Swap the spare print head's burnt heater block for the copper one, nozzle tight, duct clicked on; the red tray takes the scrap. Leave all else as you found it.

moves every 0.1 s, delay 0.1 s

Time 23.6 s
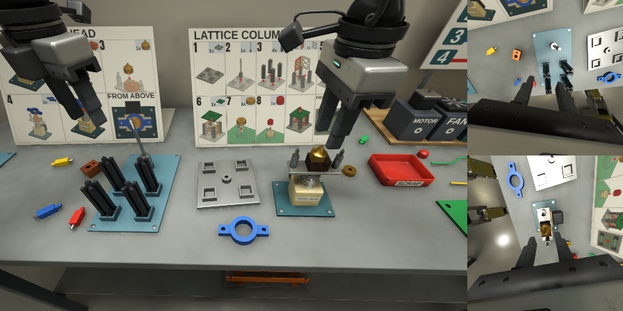C543 R537552316500600500492500600036e595490275 L430550327501600500592499461044e383518277 E507543

L452524521501506501500
L462538517500506501500
L472548512500505501500
L484553507501504501500
L493551504
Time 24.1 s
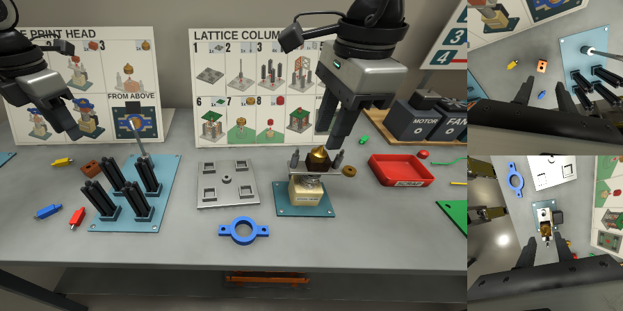C543 R537552316500600500492500600036e595490275 L412570335500600500588500452044e379526271 E507543

L498539502500501500500
L500526500
L500512500
L500504500501500500500
hold
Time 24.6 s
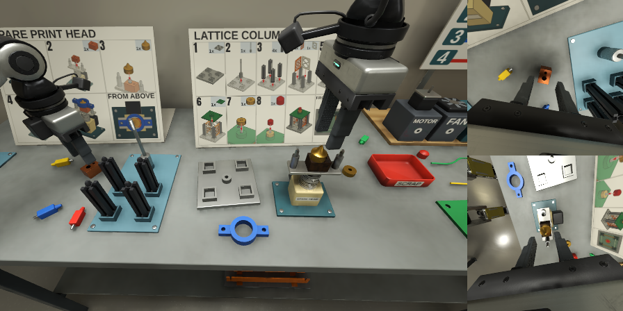C543 R537552316500600500492500600036e595490275 L411583335500600500587500451044e378529271 E507543

hold
R499504501500507500500 L500506500
R499510501500513500500 L500513500
R499518501500512500500 L500519500500499500500
R500522500500509500500 L500521500e501501502
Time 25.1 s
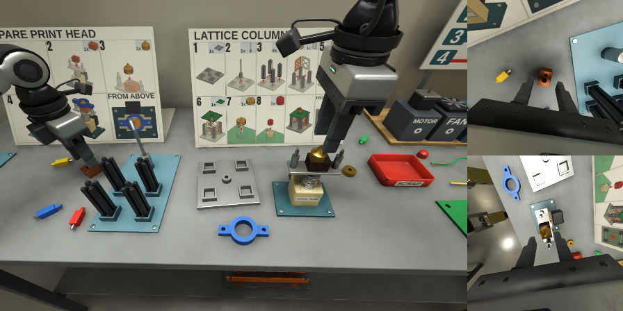C543 R537556317500600500506500600036e595490276 L411588335500600500587500451044e378530271 E507543

R500520500500505500500 L500518500
R500514500 L500512501
R500508500 L500507500
R500502500501500500464 L500502500500500500460
L500500500500500500460
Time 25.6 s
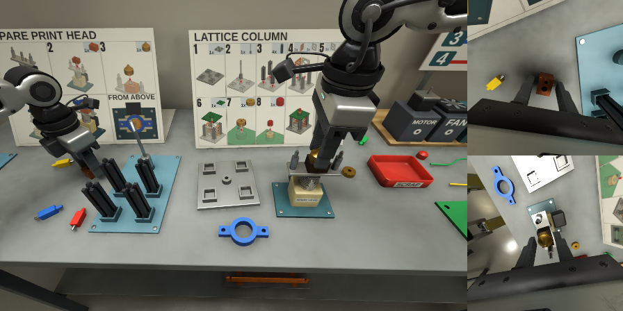C543 R536563317500600500510500599030e595492277 L411594335500600500588500452026e378531271 E507543

R500499500500500500500 L500500500500500500474
hold
R500499500500496500500
R500499500500475500500
R500499500500453500500
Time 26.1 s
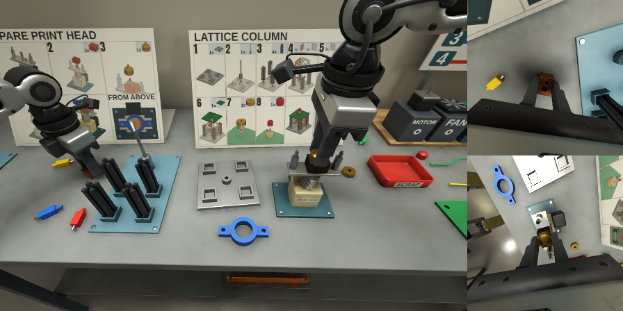C543 R536563317500600500486500599026e595493277 L411594335500600500588500452026e378531271 E507543

R500498500500442500500
R500498500500440500500
R500498500500439500500e503510502
R500498500500439500500
R500497500500440500500
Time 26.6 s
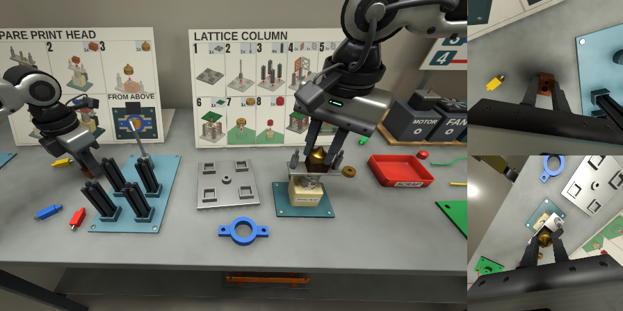C543 R536562317500600500409500541026e598499279 L411594335500600500588500452026e378531271 E507543

R500497500500440500500
R500497500500439500500
R500497500500439500500e501507502
R500497500500439500500 Le500497501
R500497500500439500500
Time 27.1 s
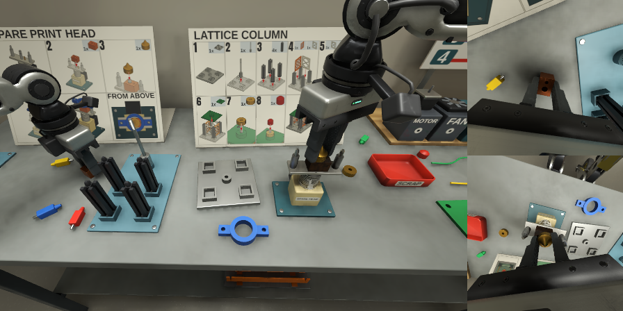C543 R536562317500600500423500437026e599505281 L411594335500600500588500452026e378531271 E507544

R500497500500440500500
R500497500500440500500
R500497500500439500500
R500497500500439500500
R500497500500439500500
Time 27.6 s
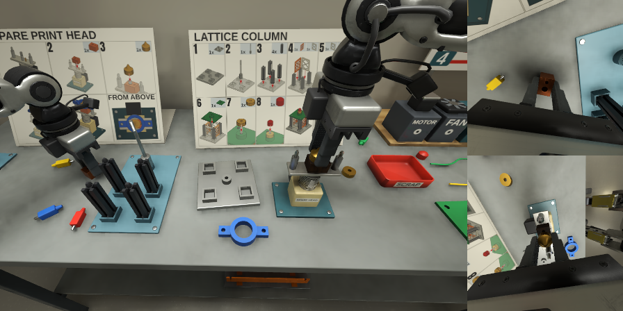C543 R536563317500600500523500403026e600511283 L411594335500600500588500452026e378531271 E507543

R500497500500440500500e500504500
R500497500500440500500
R500497500500439500500
R500497500500439500500
R500497500500439500500e501504501
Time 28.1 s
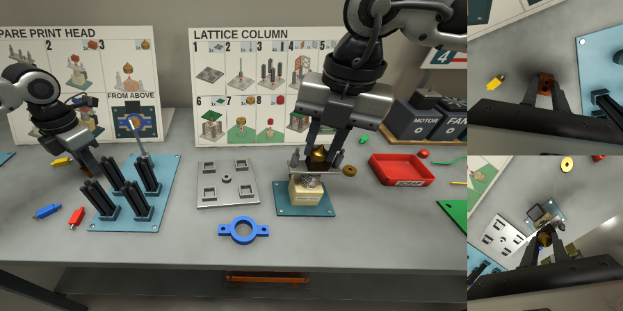C543 R536562317500600500598500478026e600514284 L411593335500600500588500452026e378531271 E507543

R500497500500439500500
R500497500500443500500
R500497500500464500500
hold
R500497500500498500500
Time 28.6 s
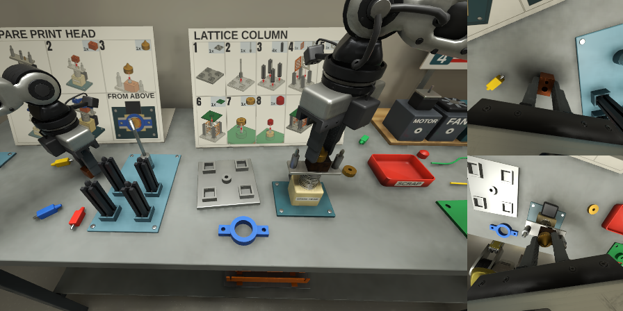C543 R536562317500600500586500552026e600516284 L411593335500600500588500452026e378531271 E507543

hold
hold
R500497500500500500510
R500497500500500500509
hold
hold
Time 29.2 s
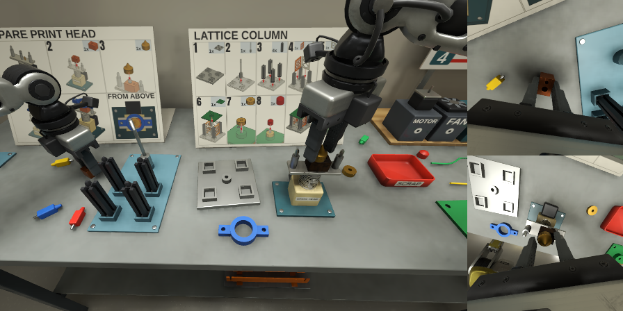C543 R536561317500600500585500552035e600516284 L411594335500600500588500452026e378531271 E507543

R500501499500504500500
R500501499500524500500
R500501500500546500500e500493498
R500501500500557500500
R500500500500558500500
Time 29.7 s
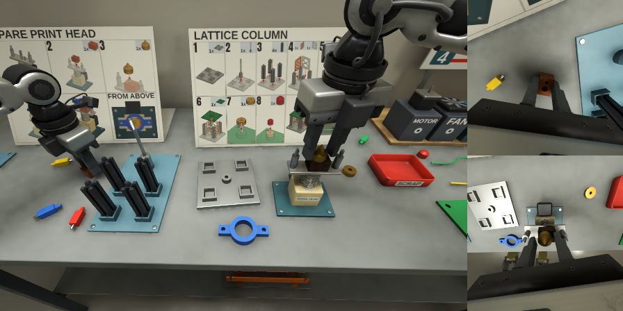C543 R536561317500600500600500499035e600514284 L411593335500600500588500452026e378531271 E507543

R500500500500558500500
R500500500500559500500e501492497
R500500500500559500500
R500500500500559500500
R500500500500559500500e500492497
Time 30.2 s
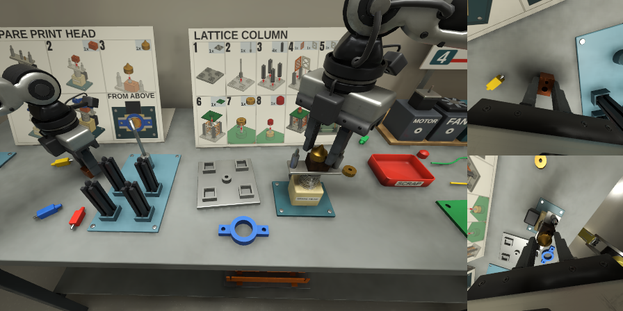C543 R537561317501600500546499411035e600511283 L411593335500600500588500452026e378531271 E507543

R500500500500559500500
R500500500501558500500
R500500500501558500500e499491497
R500500500500559500500
R500500500500559500500
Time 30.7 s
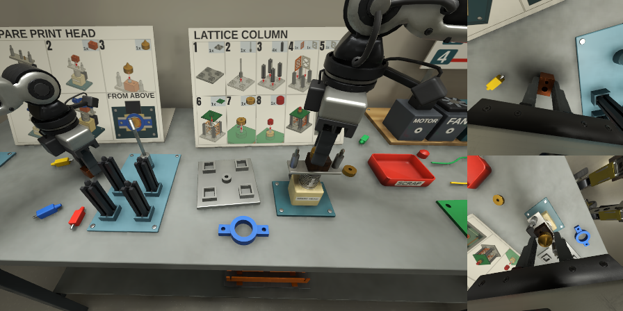C543 R537561317500600500443500418035e599506282 L411593335500600500588500452026e378531271 E507543

R500500500500559500500e498490497
R500500500500559500500
R500500500500559500500
R500501500500558500500
R500500500500558500500e496487496
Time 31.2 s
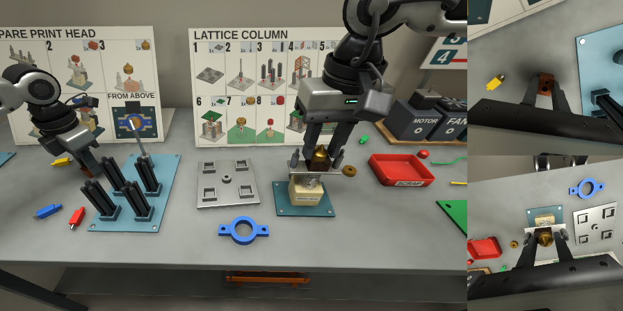C543 R536562317500600500401500512035e598501280 L411593335500600500588500452026e378531271 E507543

R500500500500559500500
R500500500500559500500
R500500500500559500500
R500500500500559499500
R499500500500554499500
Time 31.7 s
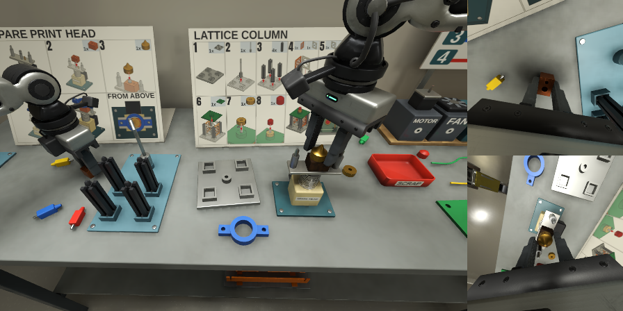C543 R537562317500600500464500593035e596495278 L411593335500600500588500452026e378531271 E507543

R500500500500534500500e496491497
R500500500500513500465
R500500500
hold
hold
R500500500500496500500
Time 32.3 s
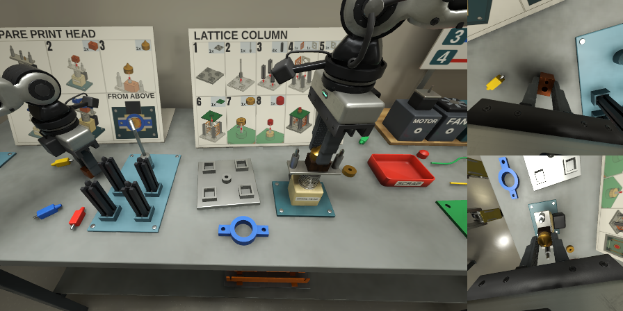C543 R537562317500600500494500600026e595493277 L411593335500600500588500452026e378531271 E507543

R500500500500475500500
R500500500500453500500
R500499500500442500500
R500499500500440500500
R500498500500439500500e504510503
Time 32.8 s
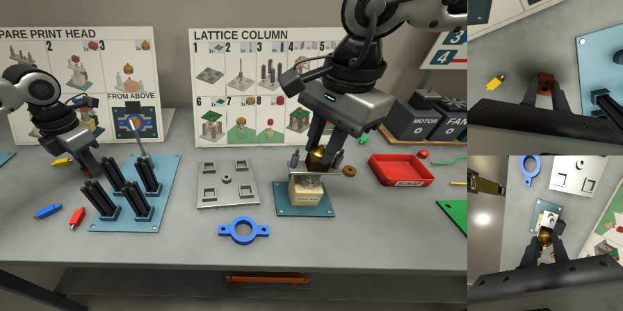C543 R537562317500600500432500574026e597498279 L411593335500600500588500452026e378531271 E507543

R500498500500439500500
R500498500499439500500
R500498499499439500500e502508503
R500498499500440500500
R500498500500440500500
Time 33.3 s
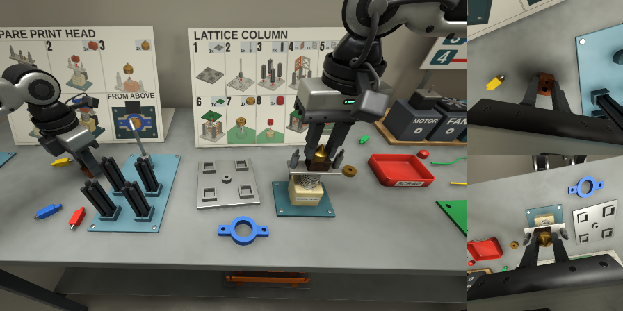C543 R536562317500600500404500471026e599503281 L411594335500600500588500452026e378531271 E507543

R500498500500439500500
R500498500500439500500
R501498500500439500500e502506501
R501498500500439500500
R501498500500440500500
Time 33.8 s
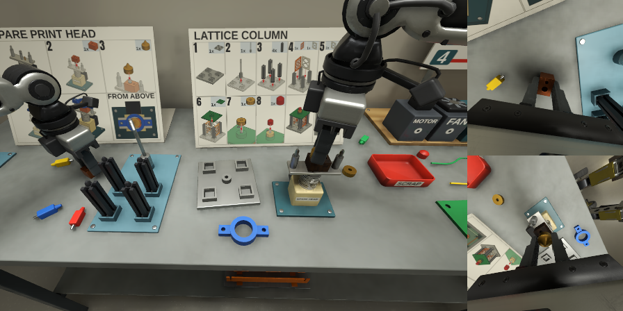C543 R536562317500600500495500400026e600509282 L411594335500600500588500452026e378531271 E507543

R501498500500440500500
R501498500500439500500e501506501
R501498500500439500500
R501498500500440500500
R501498500500440500500
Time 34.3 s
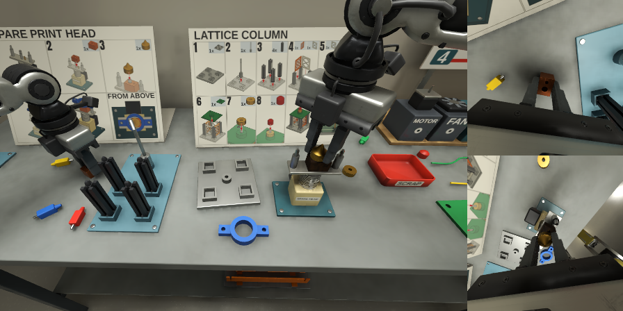C543 R536561317500600500582500442026e600513283 L411593335500600500588500452026e378531271 E507543

R500498500500439500500e499504502
R500498500500439500500
R500498500500439500500
R500498500500444500500
R500498500500464500500
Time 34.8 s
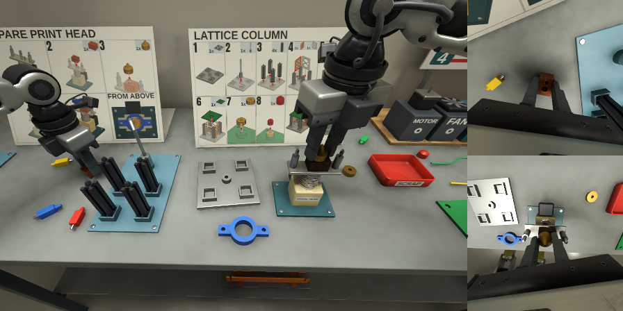C543 R536562317500600500588500548026e600517284 L411593335500600500588500452026e378531271 E507543

hold
hold
hold
R500498500500500500510
R500498500500500500509
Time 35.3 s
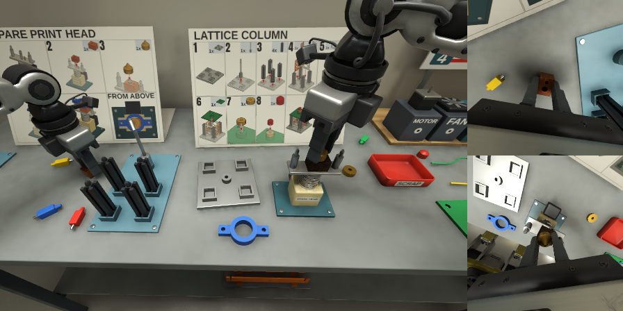C543 R536561317500600500576500565031e600517284 L411593335500600500588500452026e378531271 E507543

hold
hold
R500500500500513500500
R500500500500537500500e499494499
R500500500500554500500
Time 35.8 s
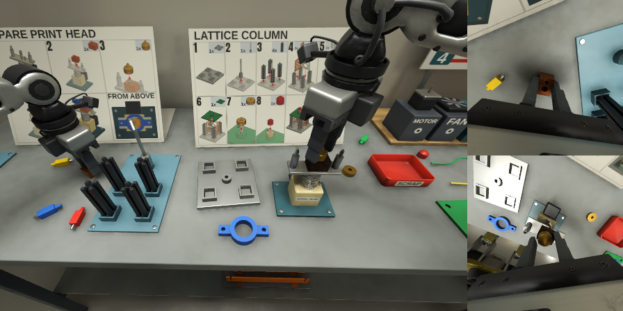C543 R536561317500600500584500554035e600516284 L411593335500600500588500452026e378531271 E507543

R500500500500560500500
R500501500500561500500e499491498
R500500500500561500500
R500500499500560500500
R500500500500560500500
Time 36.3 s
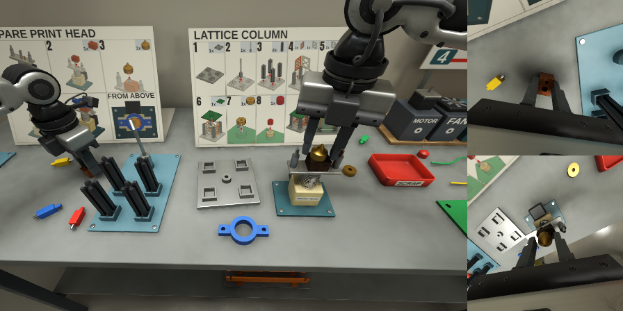C543 R536561317500600500580500440035e600512283 L411593335500600500588500452026e378531271 E507543

R500500500500560500500e500491497
R500500500500561500500
R500500500500561500500
R500500500500561500500
R500501500500560500500e499490497
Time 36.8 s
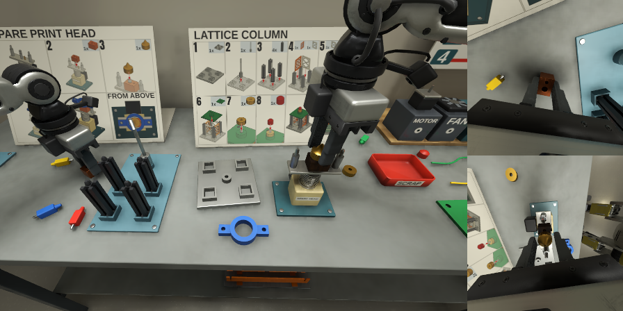C543 R537561317501600500492500400035e600508282 L411593335500600500588500452026e378531271 E507543

R500501500500560500500
R500500500501561500500
R500500500501561500500
R500500500500560500500e498489496
R500500500500560500500
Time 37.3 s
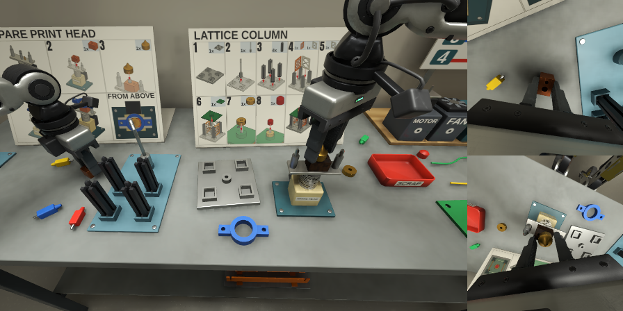C543 R537561317500600500407500463035e599503281 L411593335500600500588500452026e378531271 E507543

R500500500500561500500
R500500500500561500500
R500500500500560500500e496487496
R500500500500560500500
R500500500500561500500
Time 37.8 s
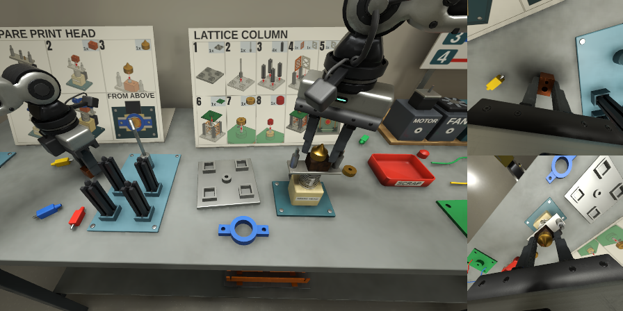C543 R537561317500600500434500575035e597497279 L411593335500600500588500452026e378531271 E507543

R500500500500561500500
R500500500500547500500
R500500500500523500500
R500500500500506500465
hold
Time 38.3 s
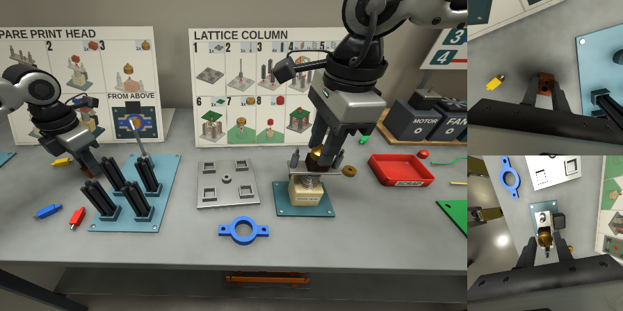C543 R537562317500600500494500600035e596494277 L411593335500600500588500452026e378531271 E507543

hold
hold
R500500500500487500500
R500499500500463500500e502505502
R500499500500446500500
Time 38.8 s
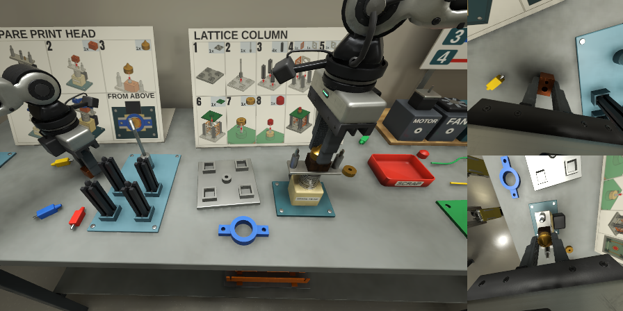C543 R537562317500600500479500598026e596495278 L411593335500600500588500452026e378531271 E507543

R500499500500440500500
R500498500500439500500
R500498500500439500500
R500498500500440500500e503508502
R500497500500440500500
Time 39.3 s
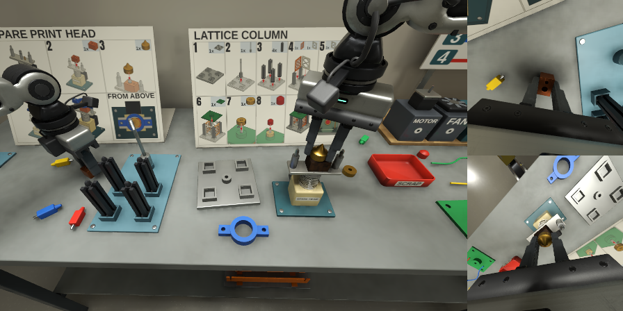C543 R536561317500600500403500526026e598501280 L411593335500600500588500452026e378531271 E507543

R500497499500439500500
R500497499500439500500
R500497500500439500500e502507502
R500497500500440500500
R500497500500440500500
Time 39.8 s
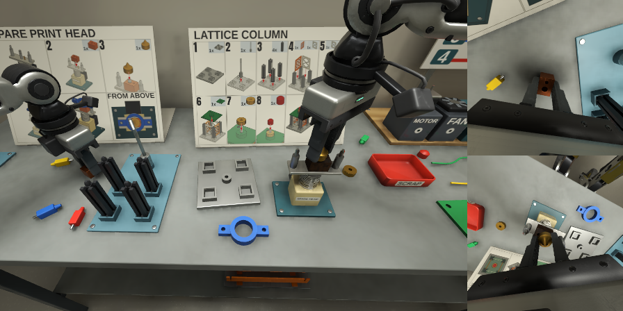C543 R536561317500600500434500425026e599506281 L411593335500600500588500452026e378531271 E507543

R501497500500439500500
R501497500500439500500e501507502
R501497500500439500500
R501497500500439500500
R501497500500440500500e501505501
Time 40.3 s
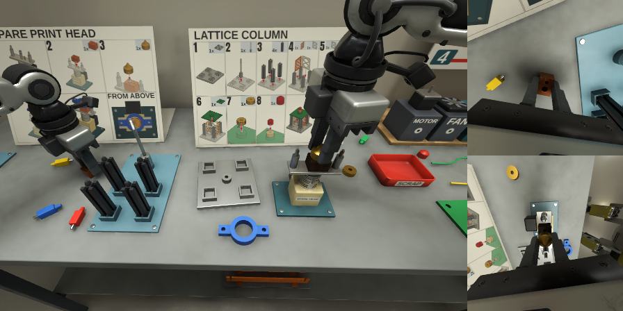C543 R536561317500600500539500408026e600512283 L411593335500600500588500452026e378531271 E507543

R501497500500440500500
R501497500500439500500
R501497500500439500500
R500497500500440500500e500503501
R500497500500440500500
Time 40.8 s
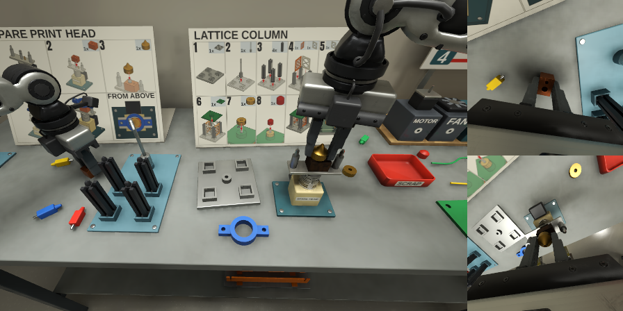C543 R536561317500600500600500495026e600515284 L411593335500600500588500452026e378531271 E507543

R500497500500439500500
R500497500500452500500
R500497500500476500500
hold
hold
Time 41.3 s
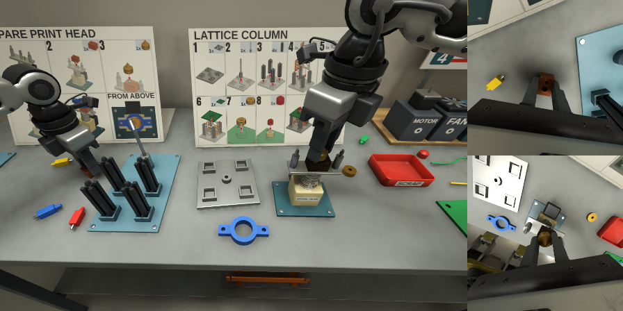C543 R536561317500600500576500566026e600517285 L411593335500600500588500452026e378531271 E507543

R500497500500500500510
R500497500500500500509
hold
hold
R500501500500504500500
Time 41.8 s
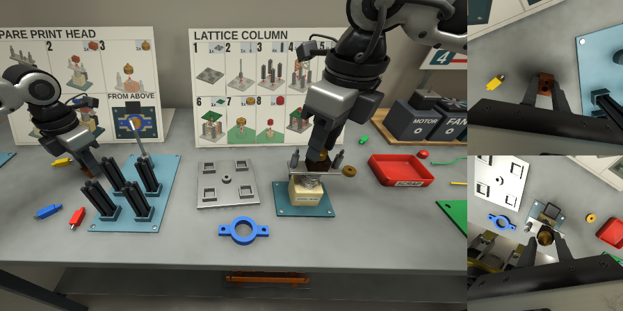C543 R536560317500600500576500566035e600517285 L411594335500600500588500452026e378531271 E507543

R500501500500525500500
R500501500500547500500e500493498
R500501499500558500500
R500500500500561500500
R500500500500561500500
